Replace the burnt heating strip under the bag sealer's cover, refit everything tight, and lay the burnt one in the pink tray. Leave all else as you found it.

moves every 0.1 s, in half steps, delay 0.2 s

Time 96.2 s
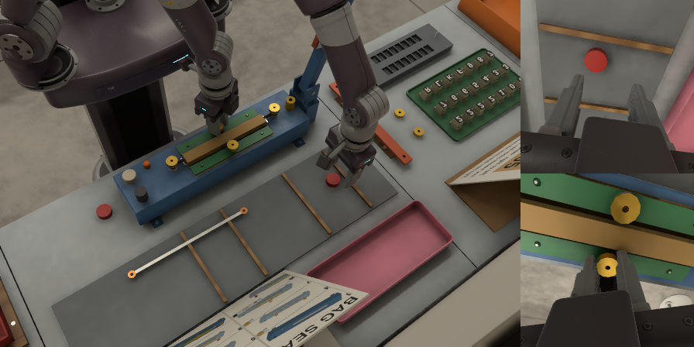C559 R489726408500600500469500405022e452610413 L557727380500600500556500417052e522626421

R496498502500382500500
R496498502500382500500
R496498502500382500500
R496498502500380500500
R497498500501380501500
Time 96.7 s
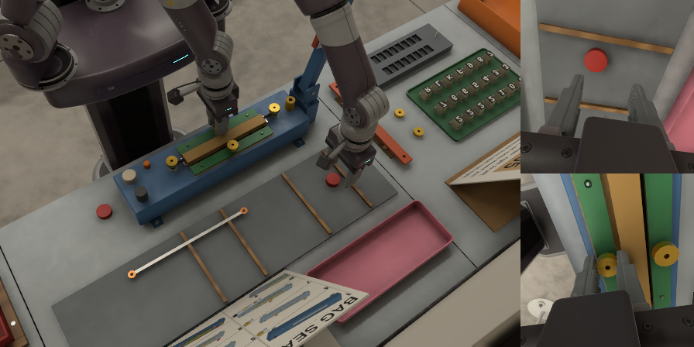C559 R489726408500600500571500429022e452610413 L557727380500600500556500417052e522626421

R497498500501380501500
R497498500500382500500
R497498500500382500500
R497498500500382500500
R497498500500382500500
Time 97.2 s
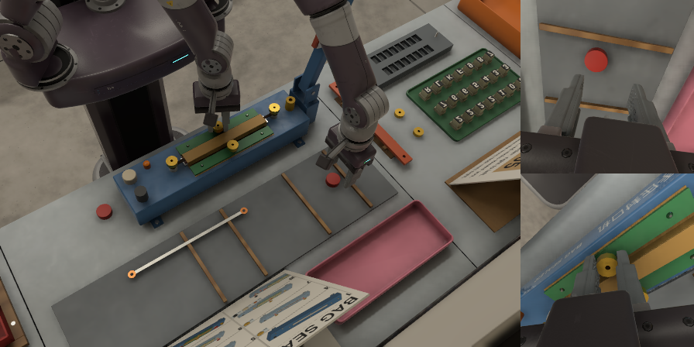C559 R489726408500600500595500533022e452610413 L557727380500600500556500417052e522626421

R497498500500390500500
R497498500500430500500
R497498500500476500500
hold
hold
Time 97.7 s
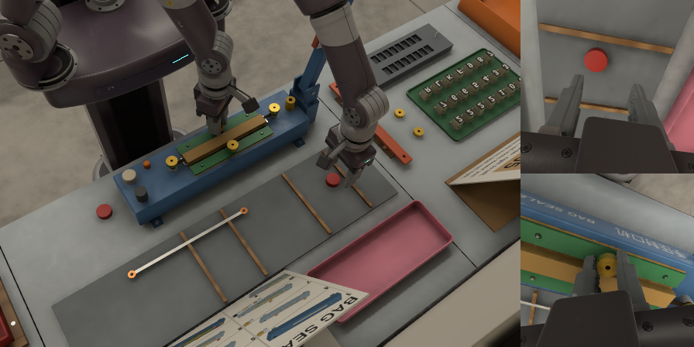C559 R489726408500600500537500593022e452610413 L557727380500600500556500417052e522626421

R497498500500550500511
R497498500500600500500
R497498500500618500500
R499498501500618500500
R499500501500618500500
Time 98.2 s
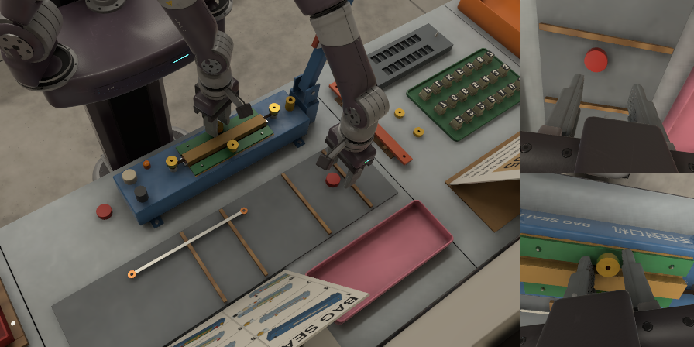C559 R489726408500600500575500566033e452610413 L557727380500600500556500417052e522626421

R497500500499618501500
R497498500499618501500
R499498501499618499500
R497498500499620499500
R497498500500620500500e507496498 Le500504500
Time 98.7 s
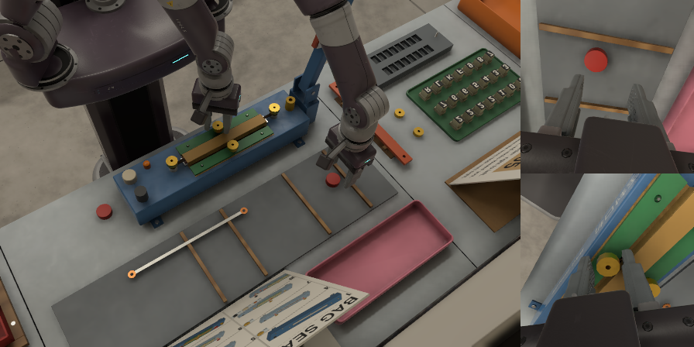C559 R489726408500600500593500462033e452610413 L557727380500600500556500417052e522626421

R497498500500618500500
R497500500500618500500
R496500502500620500500
R499498501500620500500
R499498501500618500500
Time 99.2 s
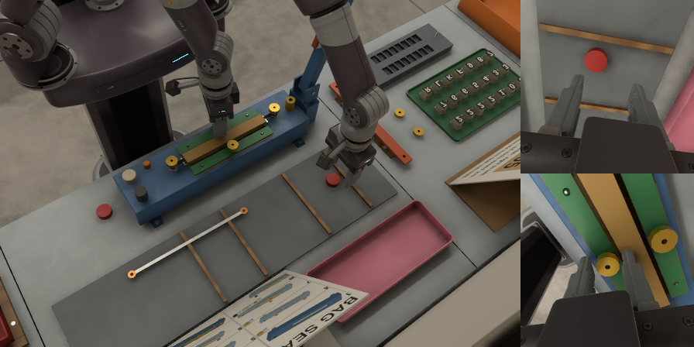C559 R489726408500600500507500400033e453610413 L557727380500600500556500417052e522627421

R497498500500618500500
R497498500499618499500
R497498500499618499500
R497498500500618500500
R497498500500620500500
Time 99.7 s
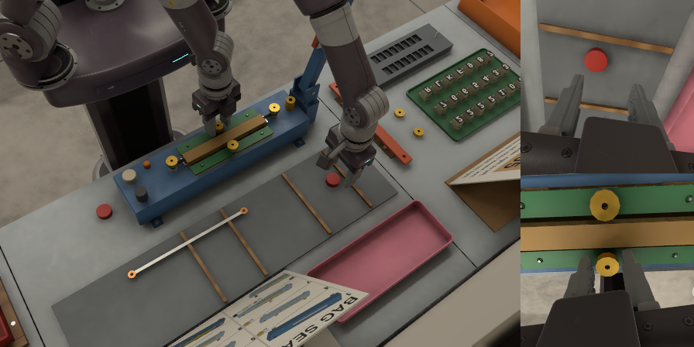C559 R489726408500600500414500450033e452610413 L557727379500600500556500417052e522627421

R499500501500620500500
R499498501499618499500
R497498500499618499500
R497498500500610500466
R497498500500570500500
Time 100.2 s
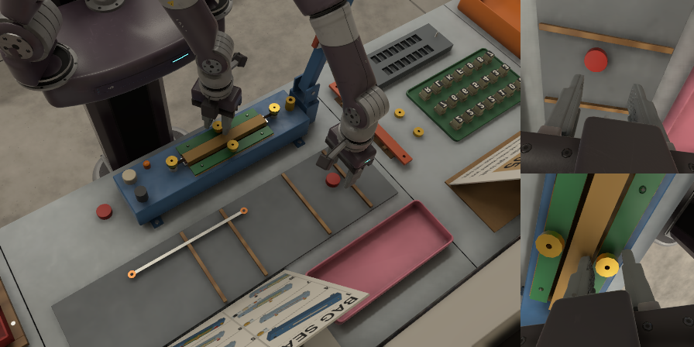C559 R489726408500600500417500555033e452610413 L557727380500600500556500417052e522627421

hold
hold
R497498500500492500500
R497498500500450500500
R497498500500406500500
